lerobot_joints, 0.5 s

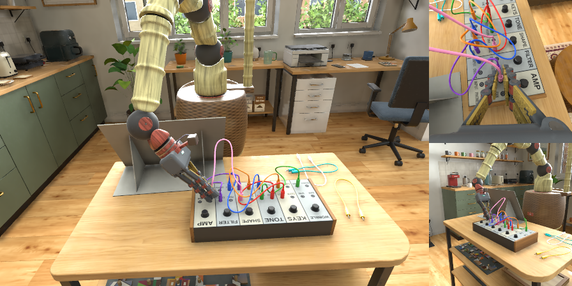R joints 18 36 31 81 49 52 41, 636 -20 99, 8 61 -79, 99 -13 0, 11. Torso joints 246. Base. Camera 1210 -8 576, -88 1 -48, 3 100 -4
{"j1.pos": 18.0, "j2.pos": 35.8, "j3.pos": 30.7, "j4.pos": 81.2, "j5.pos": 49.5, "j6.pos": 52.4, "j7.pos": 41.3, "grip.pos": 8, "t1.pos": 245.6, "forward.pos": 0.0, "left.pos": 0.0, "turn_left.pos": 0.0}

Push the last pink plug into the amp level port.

{"j1.pos": 13.0, "j2.pos": 32.6, "j3.pos": 29.1, "j4.pos": 84.6, "j5.pos": 37.7, "j6.pos": 43.3, "j7.pos": 54.2, "grip.pos": 5, "t1.pos": 245.6, "forward.pos": 0.0, "left.pos": 0.1, "turn_left.pos": 0.0}
